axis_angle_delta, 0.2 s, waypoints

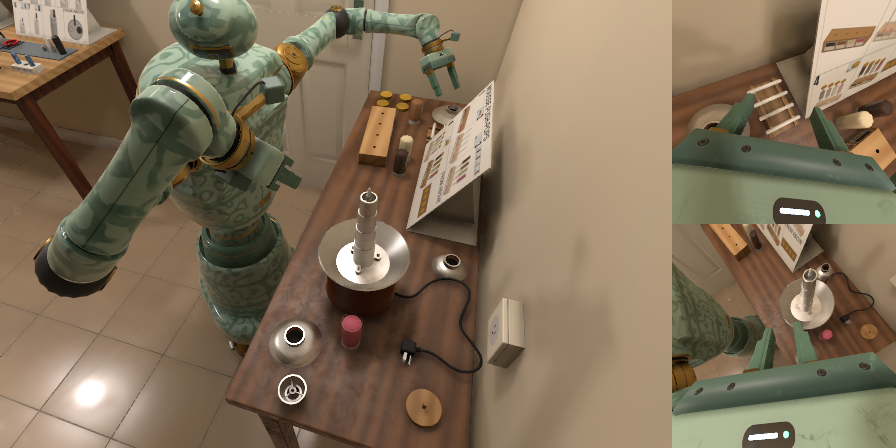R 445 -256 417, 12 60 -79, 98 -20 0, 27. L 502 599 174, 62 -31 -72, -43 -90 2, 78. Base. Camera 721 -606 792, -31 59 -74, 88 47 0

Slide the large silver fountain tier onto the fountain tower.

right position: 0.0 0.0 0.0
left position: -0.4 5.3 -3.6; rotation: 0.09 0.09 0.99 8.3
base: 0.0 0.0 0.0
